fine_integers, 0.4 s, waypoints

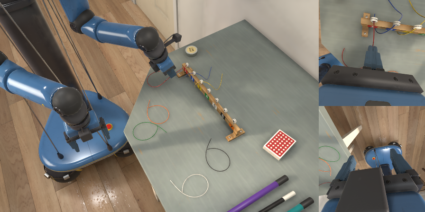R 515 100 887, 0 0 -100, 0 -100 0, 94. L 359 461 867, -1 34 -94, 100 3 0, 0. Camera 1013 194 1676, -55 17 -82, 40 91 -8
51481,9958,88690,31412,0,-8,9400,35865,46139,86742,-19934,-20640,-3512,0

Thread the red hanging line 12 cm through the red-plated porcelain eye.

51481,9930,88698,31414,-1,-3,9400,35880,48730,86459,-17872,-21016,-4175,10
